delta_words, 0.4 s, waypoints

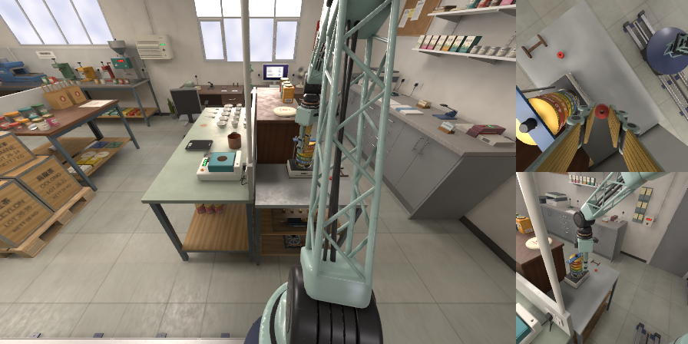R 257 519 858, 1 100 0, -69 1 -73, 28. Base. Camera 805, 0 63 78, 100 0 0

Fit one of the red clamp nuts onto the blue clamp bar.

R left 11 up 61 away 32 ccw 17 close 28
